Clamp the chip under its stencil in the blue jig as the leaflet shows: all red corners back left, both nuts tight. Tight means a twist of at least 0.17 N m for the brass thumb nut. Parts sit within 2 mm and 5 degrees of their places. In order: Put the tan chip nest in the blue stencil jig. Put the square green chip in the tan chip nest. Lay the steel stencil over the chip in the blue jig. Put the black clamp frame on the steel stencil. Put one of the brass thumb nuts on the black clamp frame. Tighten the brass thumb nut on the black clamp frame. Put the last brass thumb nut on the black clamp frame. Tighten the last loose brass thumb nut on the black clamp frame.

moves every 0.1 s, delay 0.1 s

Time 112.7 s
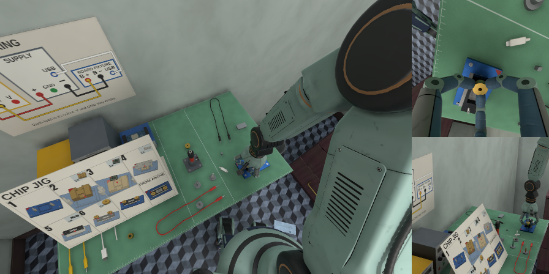C560 R545665310500600500479500598021t500481632i516509632m485510632e550520285

R500500500500559500500
R501500500500558500500t500502499i497499499m502497498
R501500500500558500500
R500500499500558500500
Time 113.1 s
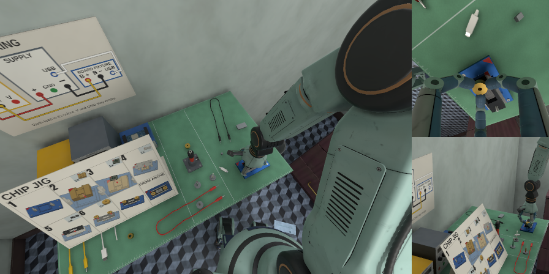C560 R546665310500600500563500578021t500480632i516509632m485509632e550520285

R500500499500558500500
R500500499500559500500
R500500499500558500500
R500500499500557500500
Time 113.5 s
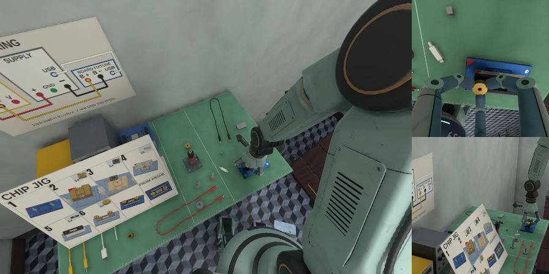C560 R546665309500600500600500500021t500480632i516509632m485509632e550520285

R500500499500558500500
R500500500500559500500
R500500500500554500500
R500500500500533500500
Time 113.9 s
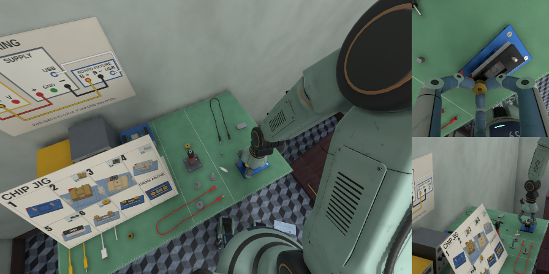C560 R546665309500600500564500423021t500480632i516509632m485509632e550520285

R500500500500512500500
Ri499500500
Rm502498499
Rt500501499m501499499
R500500500500499500500t500501500m501500500
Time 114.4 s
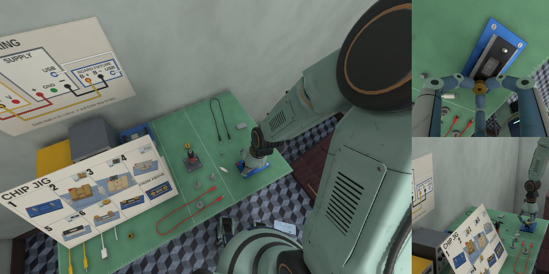C560 R546665309500600500547500412021t500480632i516509632m485509632e550520285

R500500500500494500500t500499500i501500500m499500500
R500500500500474500500t500497500i503502500m497501500
R501501500500454500500t500497500m497502500
R501501500500445500500
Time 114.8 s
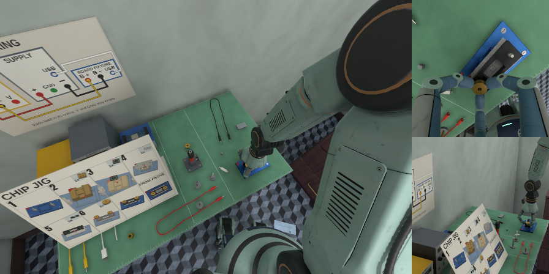C560 R546665309500600500570500428025t500478632i517510632m483509632e550520285

R500500501500443500500i502501500m498501500
R500500501500442500500m498501500
R500500500500443500500
R500500500500443500500
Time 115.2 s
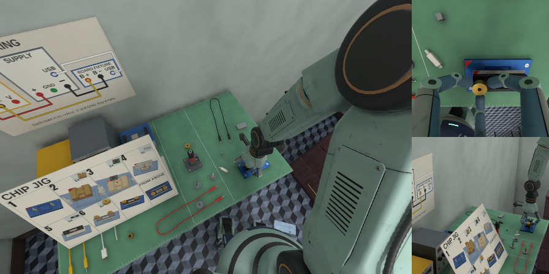C560 R546665310500600500600500506030t500477632i520511632m480511632e550520285

R500500500500442501500
R499500501500443501500
R499500501500443500500
R500500500500443500500
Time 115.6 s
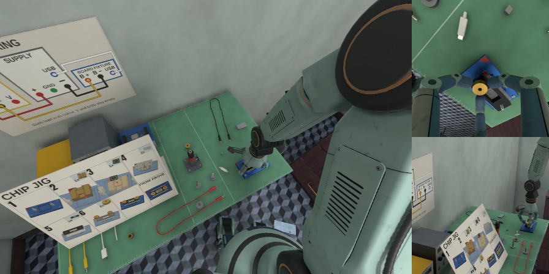C560 R546665310500600500559500581030t500477632i520511632m480511632e550520285

R500500500500442500500
R499500500500442500500
R499500500500443500500
R500500500500443500500
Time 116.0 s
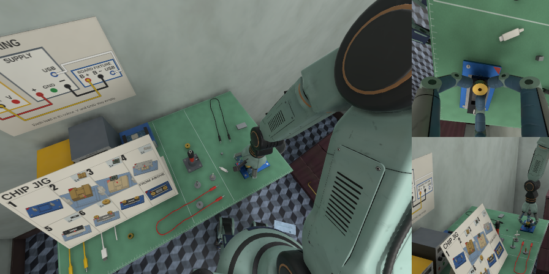C560 R545665310500600500475500597030t500477632i520511632m480511632e550520285

R500500500500443500500
R499500499500443500500
R499500499500442500500
R500500500500442500500
